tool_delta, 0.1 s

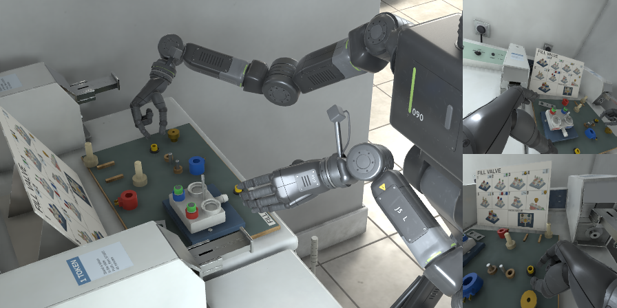R -229 1091 1600, 24 77 -59, -93 0 -37, 11, tips 15 28 124, 15 65 126, 6 43 74, -10 40 65, -21 39 59. L 43 926 1186, -43 57 69, 85 0 53, 96, tips 15 12 123, 21 -106 124, 4 -106 125, -13 -107 122, -28 -104 102. Base. Camera 1141, -2 59 81, 100 3 0

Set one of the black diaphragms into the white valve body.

R503503504500500500499t500500501i500500500m500500500r500500500l500500500 L500500500 B500500500
